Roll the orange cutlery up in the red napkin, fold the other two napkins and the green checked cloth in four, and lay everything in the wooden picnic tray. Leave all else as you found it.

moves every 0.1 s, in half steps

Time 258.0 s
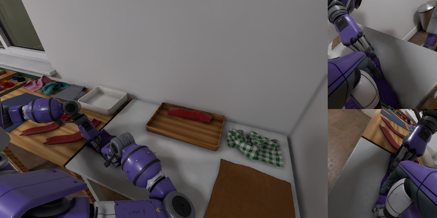C536 R433664369500600501422499562014t515527624i515568625m507543570r490541562e499626299 L403663394501600500422501563045t515494625i514412626m506457574r490459566e317608389

R500494500i500499500r500500502 L500490500t500495500i500502500
R499484498m499500502 L500482500t500487500i501512500m500500498r500500498
R499478498500500500500t500498500i500502500m499500502r500500503 L500478500t501479498i502521498m500500497r500500497e497484503
R502476499t500493500i500508500m500500502 L500476500t501479497i502521497m500500497
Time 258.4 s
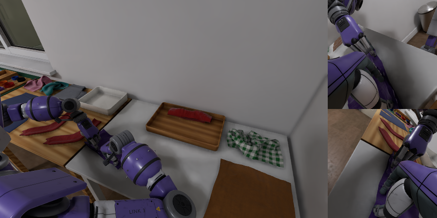C536 R432660369499600501422499562016t515525624i515568625m506543572r490540565e500625299 L403660394501600500422501563020t515478624i516428625m506457571r490459564e316607389

R503474501t500488500i500513500m500500502 L500474500t500512500i500489500m500500502r500500502
R506474500t500484500i500516500m500500502 L499476503t499521501i499480501m500500502
R511476500t500486500i500513500 L498478505m500499503
R518480501 L498480510
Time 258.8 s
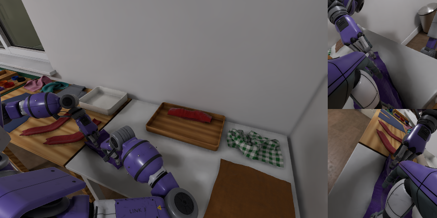C536 R434655369499600501422499562042t515508624i515586626m506543574r490541566e501623300 L403654394501600499422501563045t515494624i515412626m506456574r490459566e316604390

R526482500 L496484512500498500500t500502500m500500501
R533484501500498500500t500498500 L495486515
R538486502 L494488516500498500500
R539486501 L493488518501496502500
